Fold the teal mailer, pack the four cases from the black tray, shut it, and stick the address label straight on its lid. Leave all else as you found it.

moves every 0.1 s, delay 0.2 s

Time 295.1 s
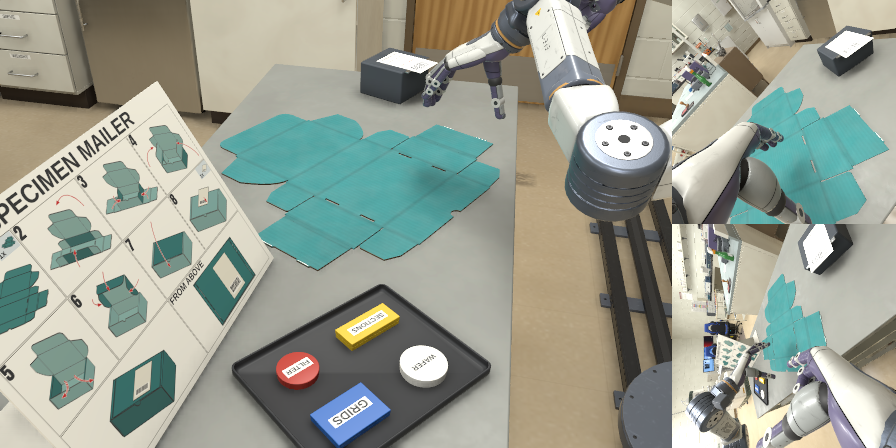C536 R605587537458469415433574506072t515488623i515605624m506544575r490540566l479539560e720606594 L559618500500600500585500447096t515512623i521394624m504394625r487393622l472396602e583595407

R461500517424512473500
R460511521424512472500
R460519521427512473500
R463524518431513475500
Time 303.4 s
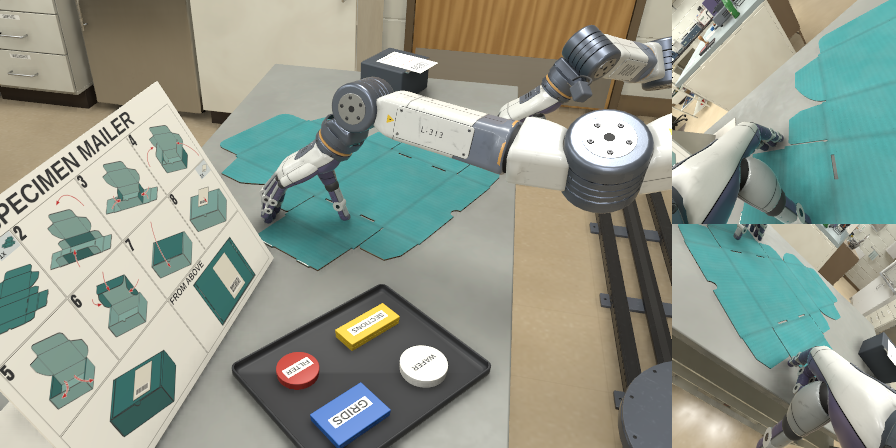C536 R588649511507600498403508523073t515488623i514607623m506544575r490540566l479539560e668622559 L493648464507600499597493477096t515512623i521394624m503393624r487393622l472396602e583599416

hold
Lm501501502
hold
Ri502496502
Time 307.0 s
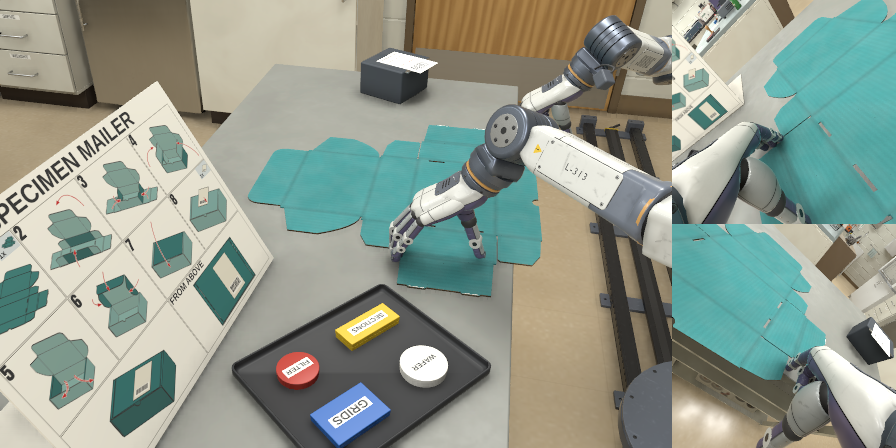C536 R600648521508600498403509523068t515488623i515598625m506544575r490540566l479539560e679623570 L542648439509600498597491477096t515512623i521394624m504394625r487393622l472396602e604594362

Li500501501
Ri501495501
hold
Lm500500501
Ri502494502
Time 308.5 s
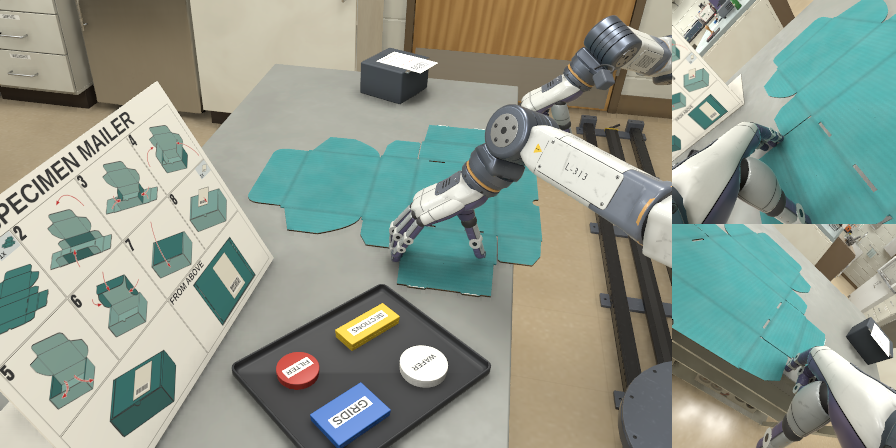C536 R600648521508600498403508523067t515488623i515597626m506544575r490540566l479539560e679623570 L542648439509600498597491477096t515512623i521395624m504394626r487393622l472396602e604594362

Ri501497501 Li500500501m500500499
R492494502 Li500499501
R480483507
R465480511i500502500
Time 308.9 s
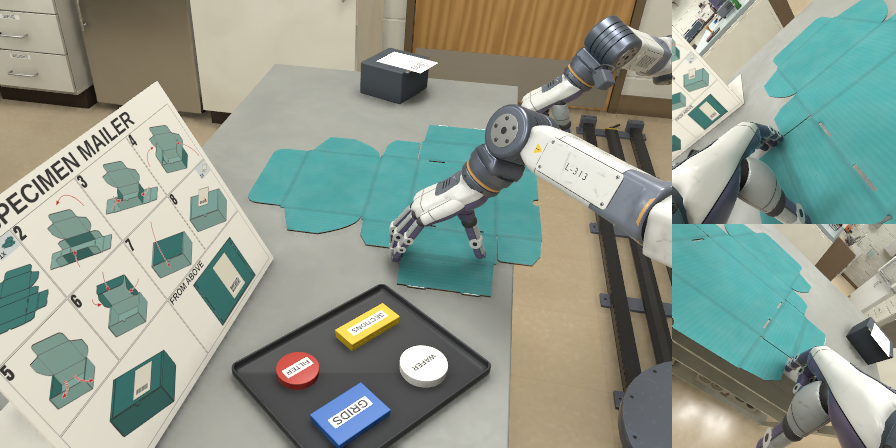C536 R599648521509600498403509523067t515488623i516595626m506544575r490540566l479539560e678623569 L542648439509600498597491477096t515512623i521394624m504393625r487393622l472396602e604594362

R455489512i499509498 Lm500500501
R450498512i499510498
R449500512i499507498e474483482
R449500512e474482480
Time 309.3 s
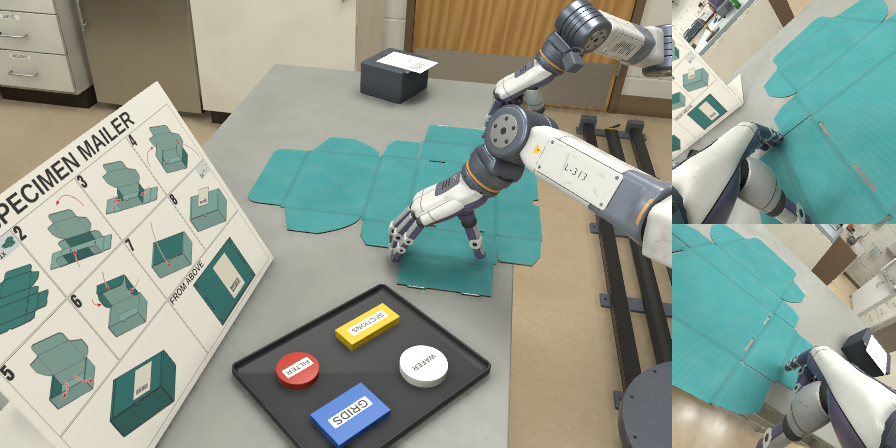C536 R583643526510599498403510523070t515488623i516603625m506544575r490540566l479539560e669616564 L542648439509600498597491477096t515512623i521394624m504393625r487393622l472396602e604594362

R448500513e472480476
R455507511
R464515508
R478518504
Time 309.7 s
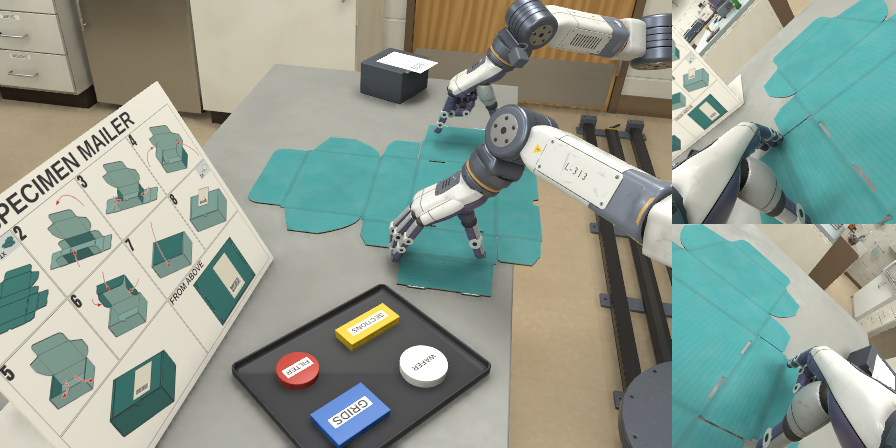C536 R563643530511599498403511523072t515488623i515605624m506544575r490540566l479539560e658609555 L542648439509600498597491477096t515512623i521394624m504394625r487393622l472396602e604594362

R491513501
R499507497 L496502499
R503503496 L493502497
R508502495 L498502496
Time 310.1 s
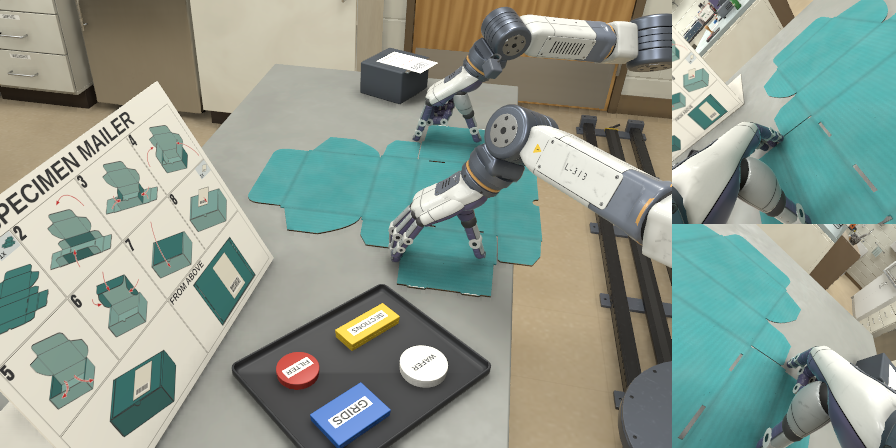C536 R558648531510600498403510523072t515488623i515605624m506544575r490540566l479539560e655609550 L542648439509600498597491477096t515512623i521394624m504394625r487393622l472396602e604594362

R513502495 L509502496
R519501495 L518502496
R523501495 L521502496
R525501495i501499501 L521501497
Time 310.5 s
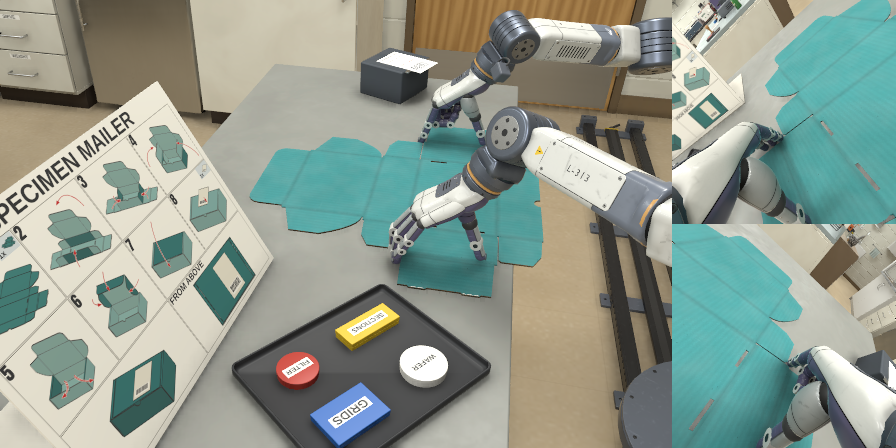C536 R562649529509600498403509523072t515488623i515607623m506544575r490540566l479539560e659612554 L545648437509600498597491477096t515512623i521393624m504392625r487393622l472396602e605593360

R524501496 L521501497i500501500m500503501
R523501496i501498501 L520502497
R520501496e511503512 L517501497m500503501
R512497499e506498509 L508497498m500504501
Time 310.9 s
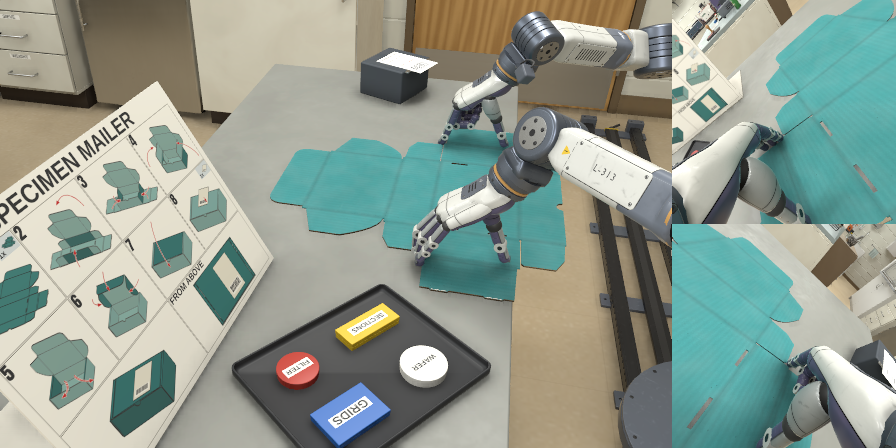C536 R572649527509600498403509523072t515488623i516606624m506544575r490540566l479539560e665616559 L553648436508600498597491477096t515512623i521394624m504391625r487393622l472396602e608590356

R503491503e501496504 L497491498
R498490504e498495501 L492490499
Ri499501500 Lm500499499
R499498501
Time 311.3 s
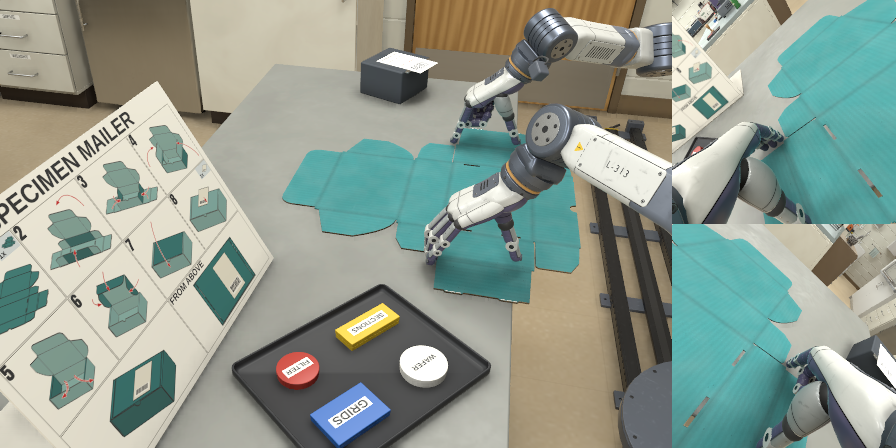C536 R575646528509600498403510523071t515488623i516605624m506544575r490540566l479539560e666615562 L554646435509600498597491477096t515512623i521395624m504395626r487393622l472396602e609589355

hold
L500500500
R499496499 L499496500
R498483500 L498482500
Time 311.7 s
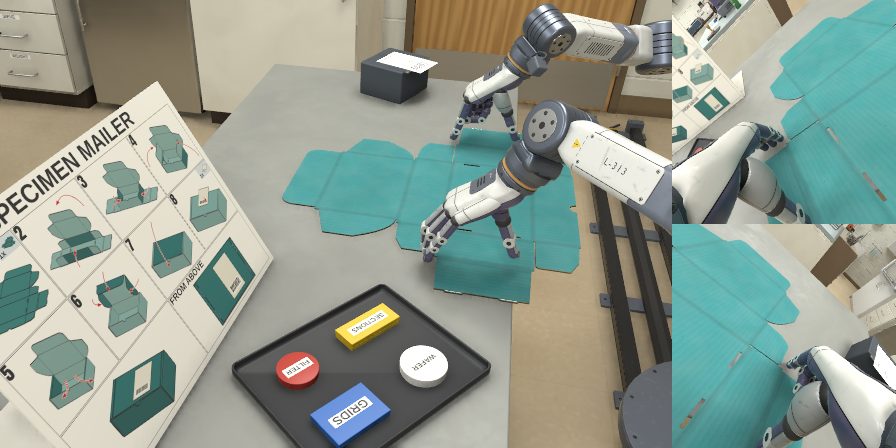C536 R575646528510600498403510523071t515488623i515604624m506544575r490540566l479539560e666615562 L553645435509600498597490477096t515512623i521395624m504394625r487393622l472396602e609589355

R497474501 L497474500
R498480501 L498481501
hold
L499499500
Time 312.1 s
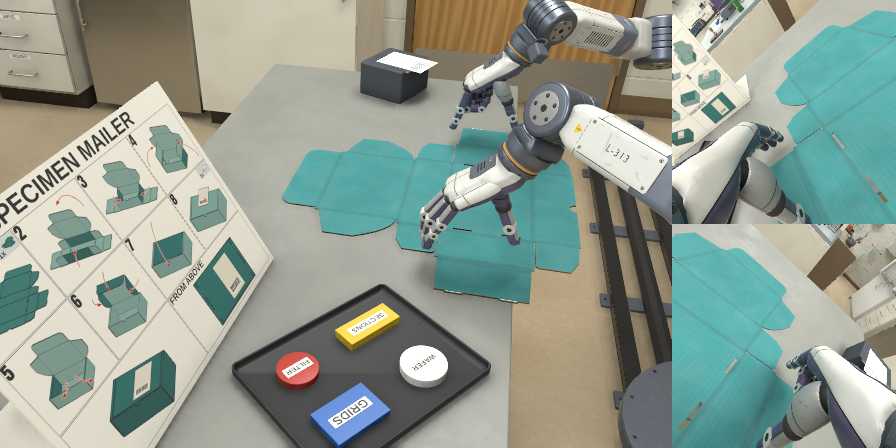C536 R574638528509600498403510523071t515488623i515604624m506544575r490540566l479539560e664611562 L553638435509600498597490477096t515512623i521395624m504394625r487393622l472396602e609588355

hold
hold
hold
B500500502
B500500513
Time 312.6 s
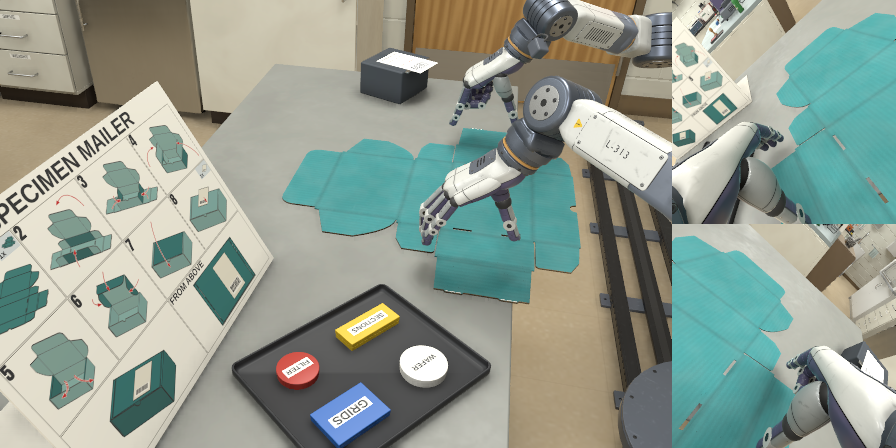C536 R574638528510600498403510523071t515488623i515604624m506544575r490540566l479539560e664611562 L552638435509600498597490477096t515512623i521395624m504394625r487393622l472396602e609588355

B500500530
B500500547
B500500558
B500500561
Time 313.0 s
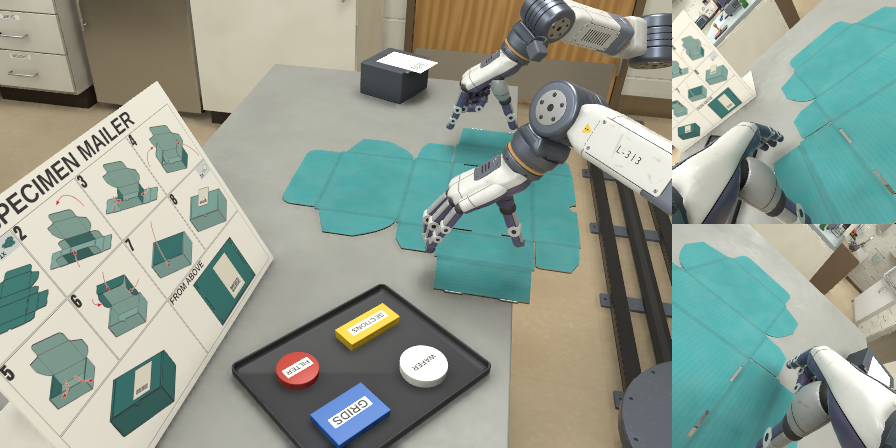C536 R570638520510600498402510517071t515488623i515604624m506544575r490540566l479539560e655611557 L554638426510600498598490483096t515512623i521395624m504394625r487393622l472396602e617588347

R500500500 B500500556
B500500547
B500500531
L500500501 B500500513
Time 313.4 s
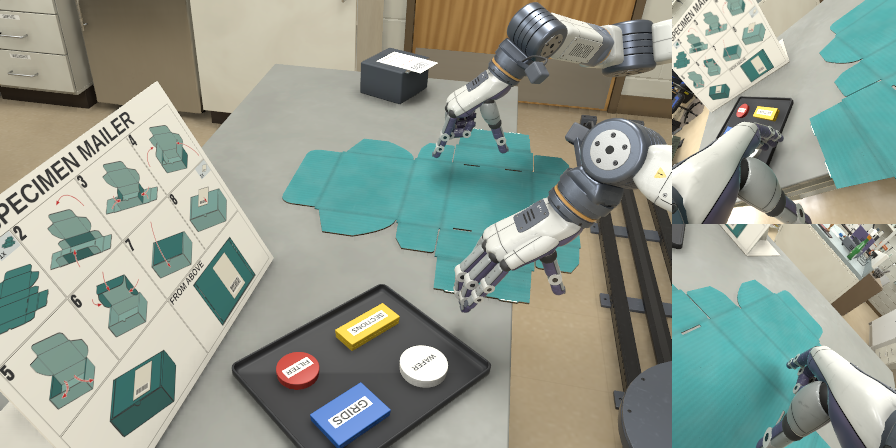C536 R561638493510600501400510499071t515488623i515604624m506544575r490540566l479539560e638611546 L562638398510600500600490501096t515512623i521395624m504394625r487393622l472396602e637588333

hold
hold
R509493499500505504500 L496479501500501500500t500499501i500501501m500501501r500502500l500501501 B500500501
R519488496501510508500 L492459503500503499500t500499500i500503501m500501500r500503500l500502501
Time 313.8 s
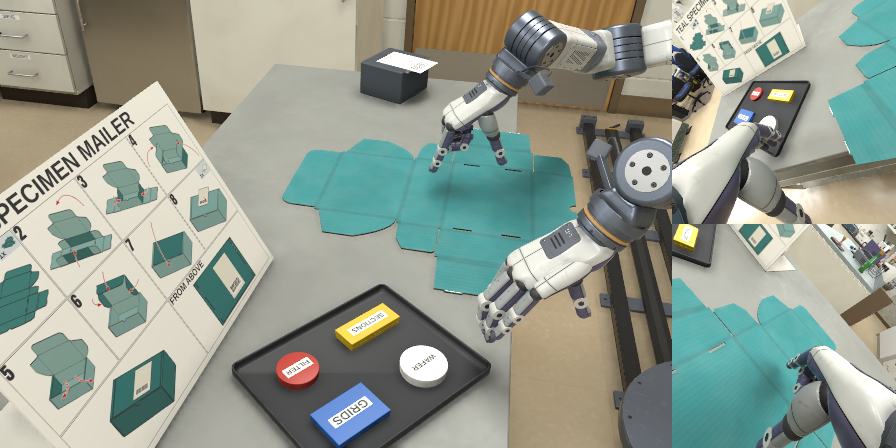C536 R559638488510600501401510495071t515488623i515604624m506544575r490540566l479539560e636611544 L564638393510600501599490505096t515512623i521395624m504394625r487393622l472396602e640588331

R531495493501512510500 L489450513500504499500t500495501i500505502m500502500r500503500
R539508493501512510500 L487454524500504499500t500496501i500503501m500504500r500503500l500502501
R542516493501512509500 L485457531500504499500t500493502i500504501m500501500
R540518492500512509500 L484458533499504499500t500497501i500503500m500504500r500503500
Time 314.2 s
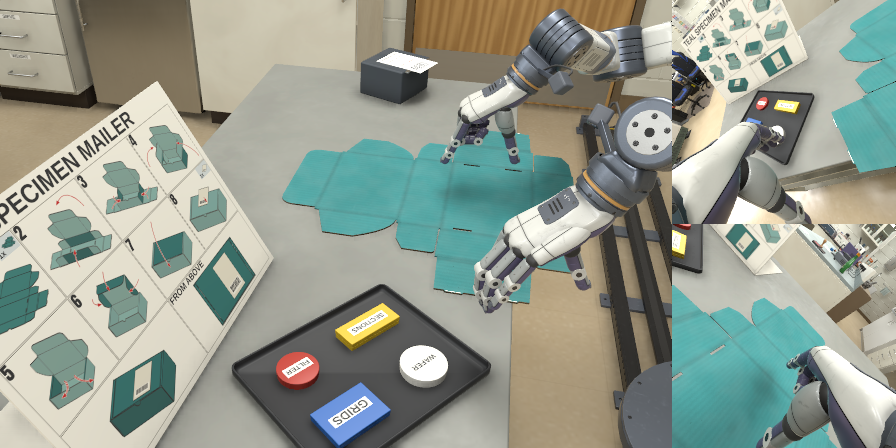C536 R568636485499600501400499508071t515488623i515604624m506544575r490540566l479539560e640616548 L561622396510599501599490501096t515510623i521398625m504396625r488396622l472398603e633589335

R531525493500509506500e514520502 L485458533499503499500t500494502i500499500m500502500l500502501
R520531495501505504500 L484457533500503499500t500498500m500504500r500503500l500500501
R509528499 L484457533500504499500i500497498m500503500
R503521500501501501500 L484458534499504499500i500499499m500504500r500503500l500501500e468480539
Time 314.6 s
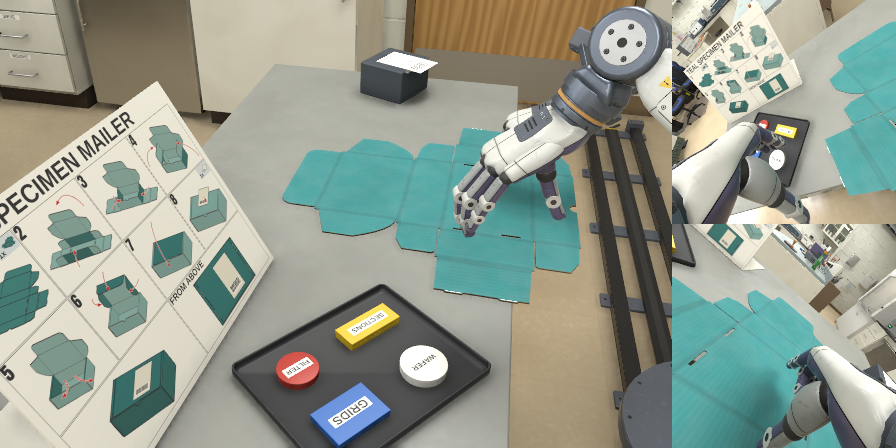C536 R582645483488599502403488522071t515488623i515604624m506544575r490540566l479539560e646625549 L555605409512599500599488496088t515504625i521403627m504399625r488399622l472400604e617589349

R502512500502500507500 L485458534499504499500i500499499m500503500l500504502
R504508499504500514500 L485458534500504499500t500499499m500504500r500504500l500504502
R504507499505500518500 L485460536500504499500t500498499e481467538
R503508499505500519500 L486463538500503499500t500497500i500494498m500501500e485465538
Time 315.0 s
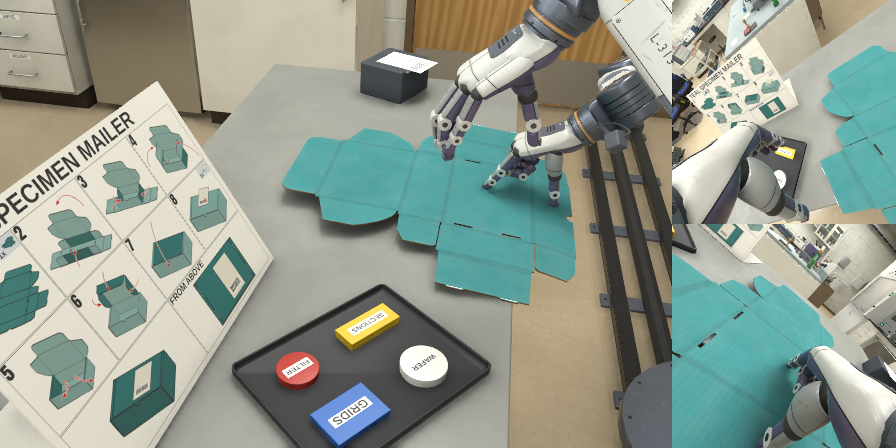C536 R583650483480598505405480523071t515488623i515605624m506544575r490540566l479539560e649628550 L548588422514599499599486491084t515503625i521405627m504403625r488403622l472403606e604580365

R503508500505500520500i501501500 L488464539500503500500t500486501i500501500m500504500r500502500l500501500
R503508500505500520500t501499500e509506504 L490466541500504500500t500496500i500502498r500503500l500503501
R502508500505500519500i501501500 L491469543500504500500i500503498r500503500l500502501
R501507500506500519500 L493471545500503499500t500502499i501502498m500503500r500504500l500502501
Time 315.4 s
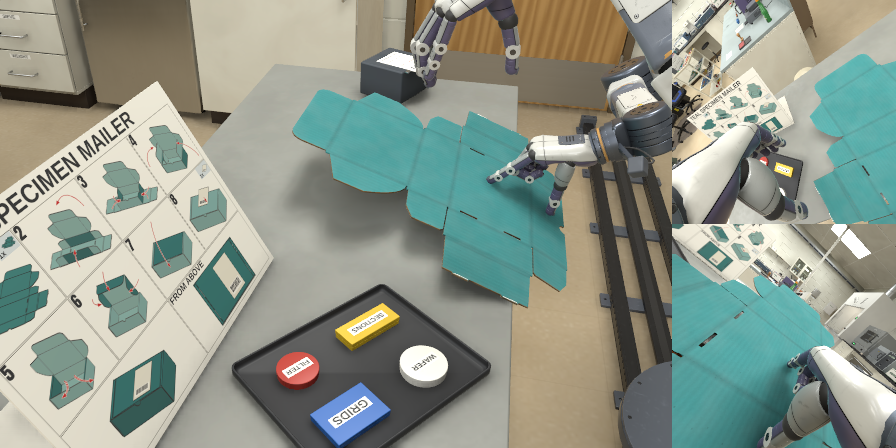C536 R584651483454588511414453521071t514489623i515606624m506544575r490540566l479539560e652632552 L543572437515599498598485486073t515495625i521407628m504407625r488406621l472406607e598567382

R501507500506500519500 L495473547500503499500t500498500i500494499
R500507500505500520500t501498499 L496473549500504499500t500488500i500499501m500505500r500503500l500503501
R500508500505500520500e504506498 L497475550500504500500t500499500i500503500m500502500r500502500
R500507501506500520500 L498478547499503500500i500503500
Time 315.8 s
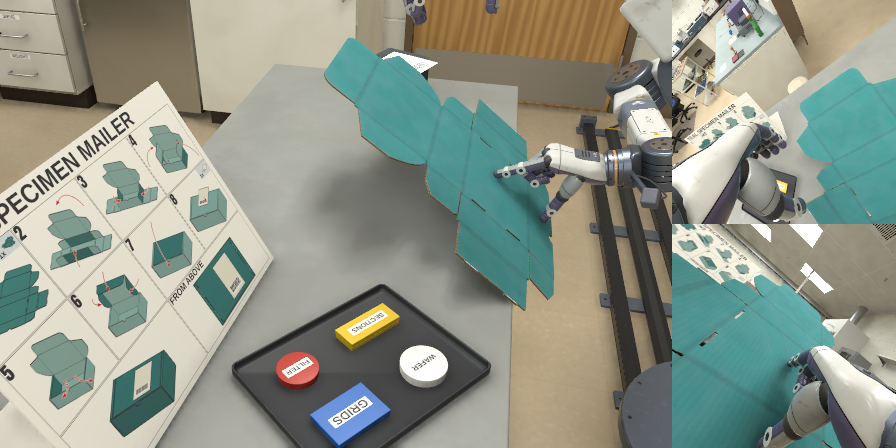C536 R584652482432572516430430517072t515488623i515607623m506544575r490540566l479539560e655635551 L541560456517599497597483481071t515494625i521405626m504411625r488410621l472408608e597556403

R499507501506500520500t503498500 L498486530t500503500i500497499
R499507500505500520500t503498500i500499501 L499495512500501500500t500502500i500503499
R498506499505500520500t501499500 L498500500
R498506499505500518500i500498501e498504491
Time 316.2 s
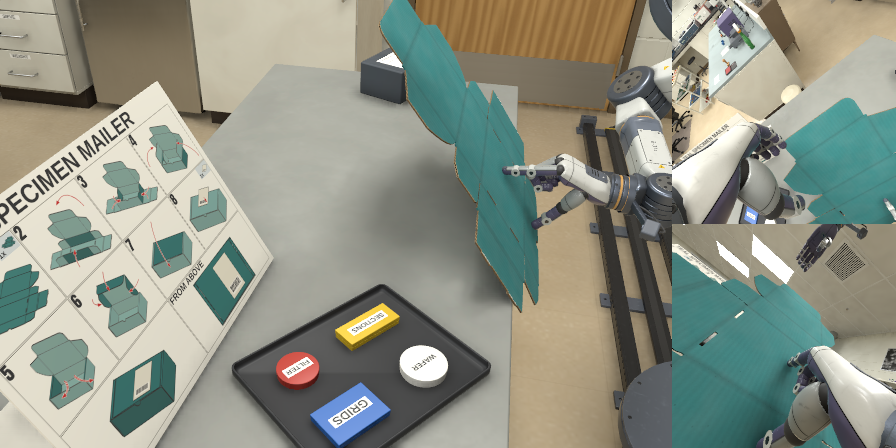C536 R585653483415549520453413512073t516487623i516607623m506544575r490540566l479539560e657637549 L540552471517598495596482477068t515493625i521406626m504413625r488412621l472410609e601548418

R498504501504500512500t500501500
hold
Rt500502500i501497501
hold
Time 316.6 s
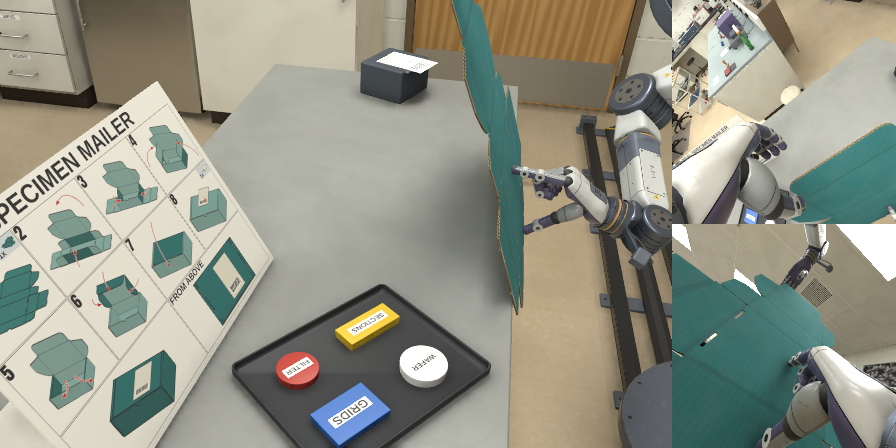C536 R585654483407528522472404507074t516486622i515607623m506544575r490540566l479539560e656639547 L540552471517598496596482477066t515494625i521412625m504413625r488412621l472410609e601548418

Rt499503501i500498501
hold
hold
Rt499503501 L498501501
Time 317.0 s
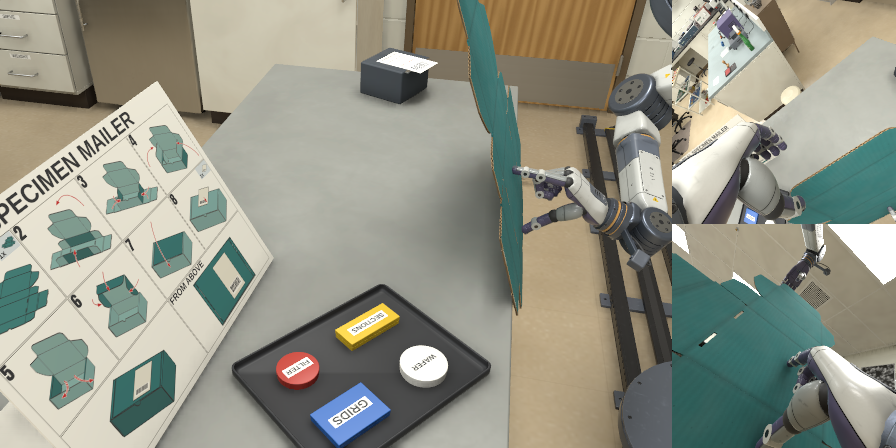C536 R585654482407528522473404507073t516487622i516606624m506544575r490540566l479539560e656639547 L540552471517598496596483477066t515494625i521412625m504413625r488412621l472410609e601548418

hold
Rt498503501
R497500501500500500500t498504501
Ri500497501
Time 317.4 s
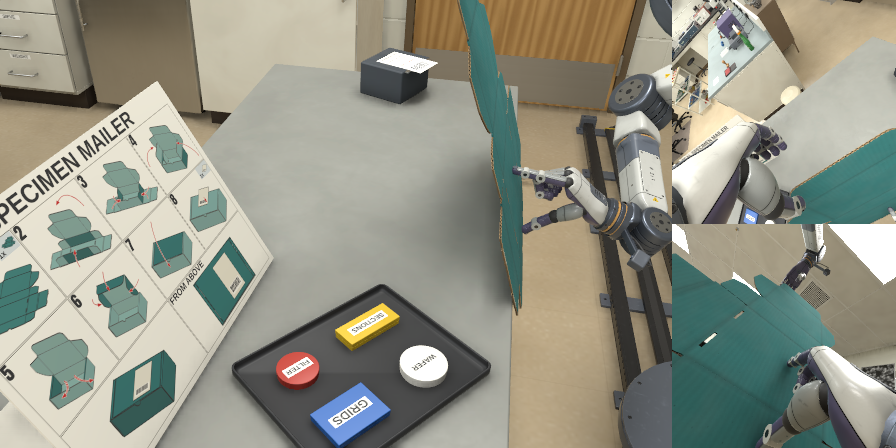C536 R585654482407528522473404507073t515487622i515606624m506544575r490540566l479539560e656639547 L540552471517598496596482477066t515494625i521412625m504413625r488412621l472410609e601548418

hold
L503509500t500498500i500503500m500501500r500502500l500501500
Rt499502500 L511524498t500493500i500505501m500502500
Rt499500499 L518536495t500498500i500502500m500501500r500503500l500502500
Rt499497499 L521540493t500493500i500505500m500503500e488532464
Rt499497499 L522540494t500499500i500501500m500501500r500502500l500503500e493523464
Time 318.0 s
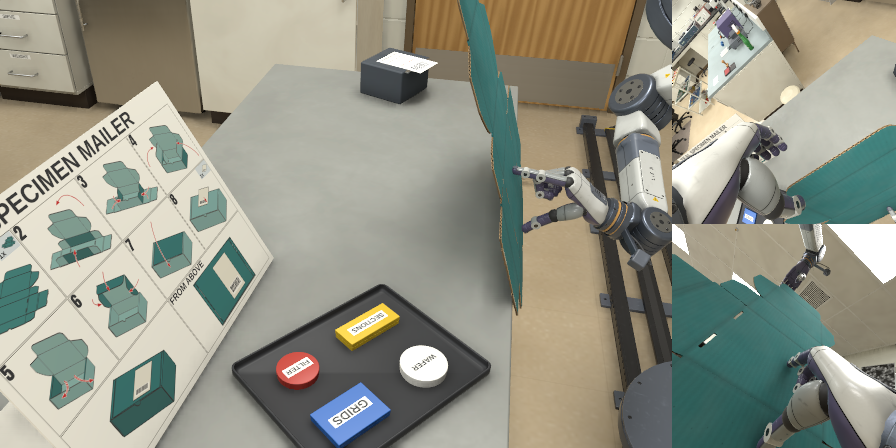C536 R585654482407528522473404507072t515487622i515605624m506544575r490540566l479539560e656639547 L543558471517599496596483477060t515490625i521415625m504414625r488413621l472411609e597556411

Rt499497499 L523539495t500495500i500503500m500502500e497517465
R497501501499500495500 L524529495500500500500t500500499r500503500l500503500e499513472
R496499502497501488500i500499500 L526510494501500502500t500495500i500504500m500502500e503500474
R496498502496501483500 L526499494501501504500t500501500i500501500m500501500r500504500l500503500e505493476
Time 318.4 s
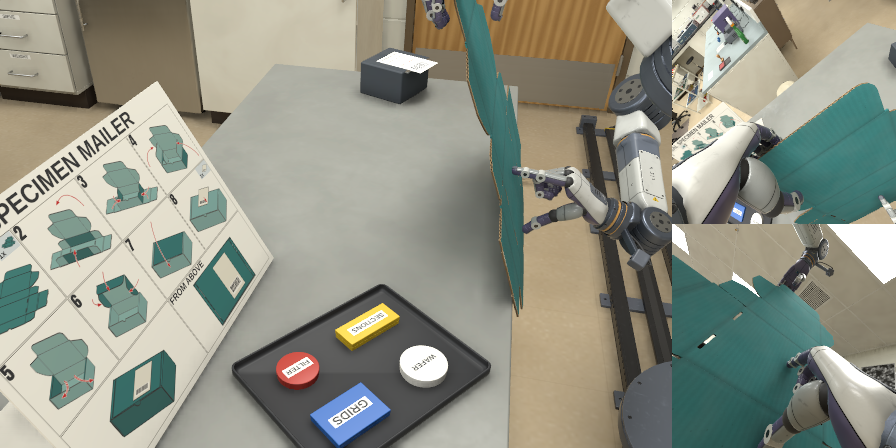C536 R584654482407529522472404507075t514484621i515605624m506544575r490540566l479539560e656638547 L552574468516599496596483477055t515486625i521418625m504415625r488415621l472414609e596564397

R496497502496500480500 L522498494501502504500t500494500i500503500m500502500r500506500l500505500e504496480
R495498503495500479500t501500500 L514505496501502504500t500490499i500505500m500503500e502504484
R493498503495500479500 L507511498502503504500t501488498
R493499503495501479500t501502502i500496501 L504514498502504504500t500505500i501500500m500503500r500499500l500498500
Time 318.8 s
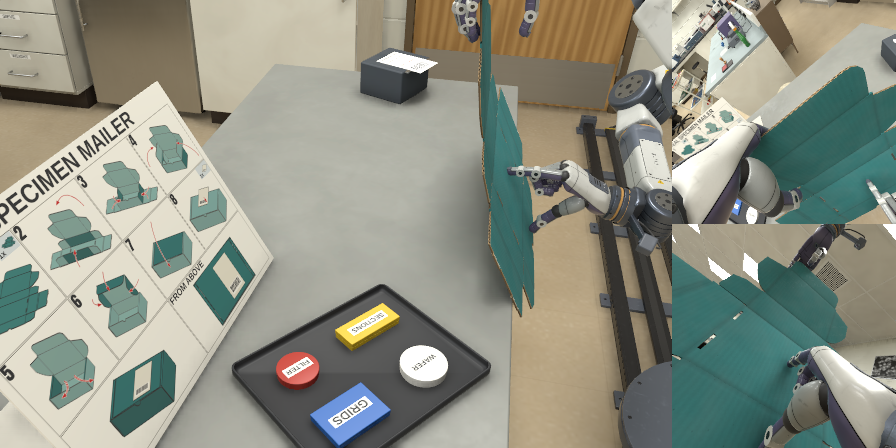C536 R585653482415550520452413512076t514484620i515606623m506544575r490540566l479539560e656636550 L562575466510599497596489475049t515483624i521420625m504417625r488421622l472419609e597563389

R493500503495501479500t502503502i501495501 L503515497501504504500i500499500
R493501503495500478500t502505503i501494502e494492503 L504517497501505504500
R493502504495500478500t503506502i501492502e492490503 L504519497501506504500
R493502503495500478500t503507502i501490503 L505521497502507504500
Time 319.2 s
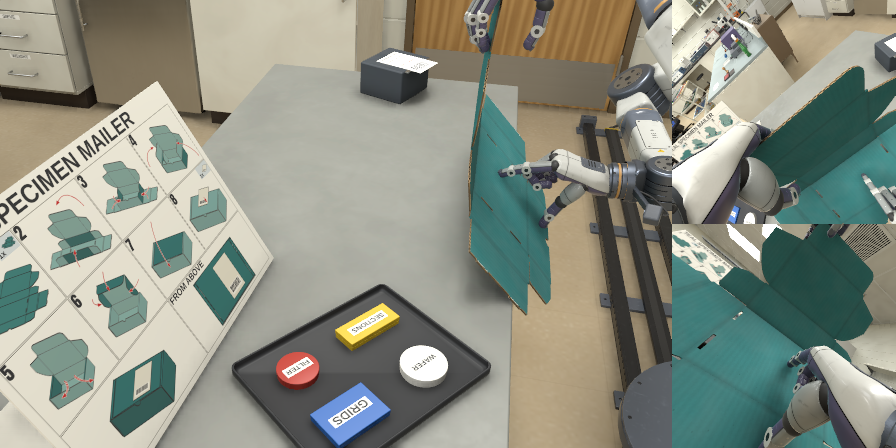C536 R585652482432571516431430517076t514483621i515606623m506544575r490540566l479539560e655634552 L564580465504600499595496470049t515484624i521420625m504420625r488421622l472418609e598567383

R493502503495501478500t502506501i500488503 L506522496502507504500
R494503503495500478500t501505502i500487504 L507524495502507504500
R494503503495500478500t501501501i500486504 L508524495502508504500i500502500
R494504502495500478500t501499500e490491496 L509525494502509504500i500503500
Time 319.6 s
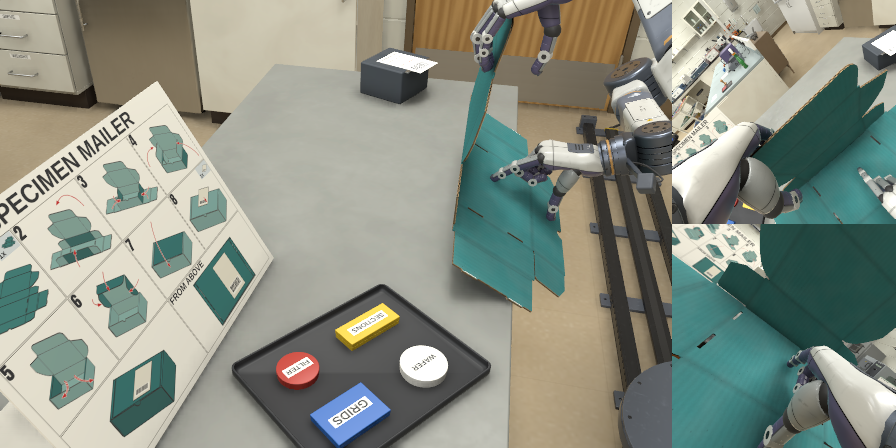C536 R584652482454588510414453521075t515484620i515605623m506544575r490540566l479539560e652631552 L567588464497600501592503461051t515485624i521419626m504421625r488421622l472418609e599574376

R495504502495500478500 L509526494502510504500
R496505502496500479500t501501501 L512527493503511504500
R497505502496500481500 L517527492503511503500
R499505501497500485500i501490502 L526527489503512503500i500503499e518514470
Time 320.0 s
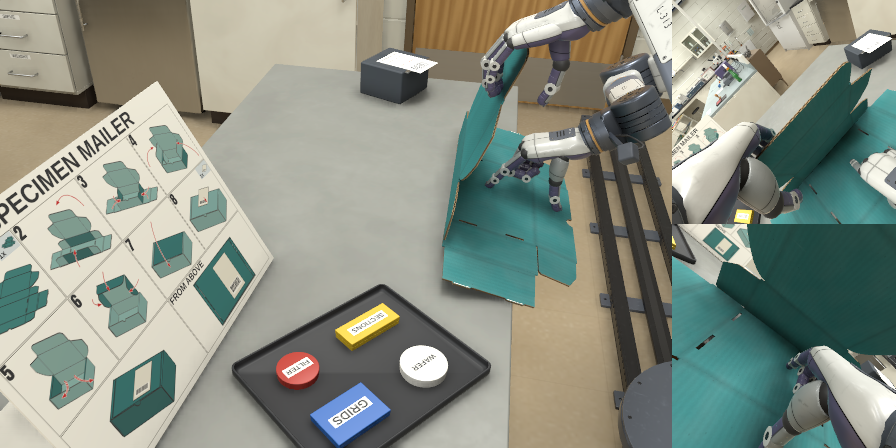C536 R583651483479598504405479523076t515481619i515602625m506544575r490540566l479539560e648628550 L570598462491600505586510450050t515486624i521420626m504421625r488420622l472418609e603581367

R500506501498500491500 L535528487503512504500e522513467
Rt500502501 L532522488502510503500e520509471
L518512493
R500507501500500497500 L493499503500501498500
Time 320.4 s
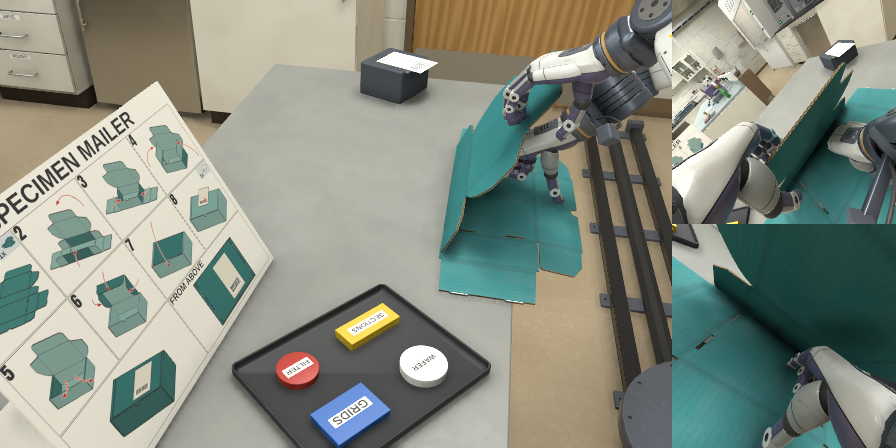C536 R583650483493600501403493523076t515481619i515602625m506544575r490540566l479539560e647627549 L582609458487599510576517437050t515486624i521421625m504421625r488420622l472418609e611587355

Rt500502501 L468489513498499496500i500501500
Rt500503501 L452482518496498495500i500500501
L447480520495498495500
L448478520495498495500
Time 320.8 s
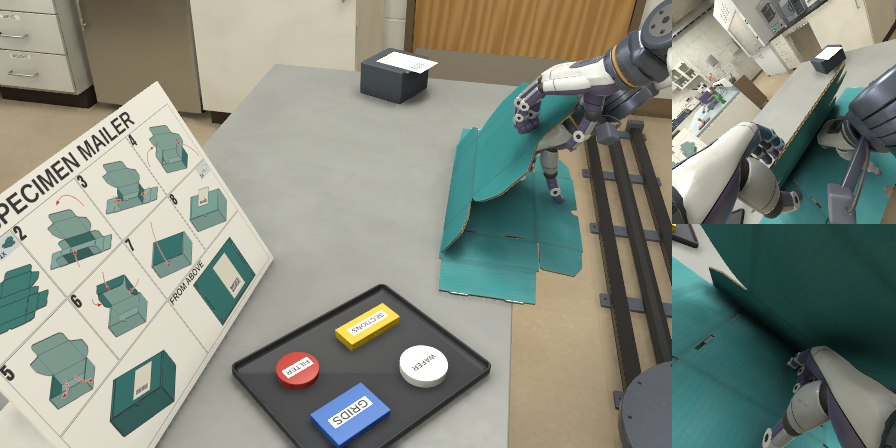C536 R583650483493600501403493523077t515481619i516601625m506544575r490540566l479539560e647626549 L577607459489599509575514435049t515486624i521422625m504421625r488420622l472418609e607585361

R501507500e501502500 L450476519496497496500e481482540
Ri500490502 L455470516497500496500e485478538
L463462512497506498500i500499500
Rt499502501 L469454509498510499500
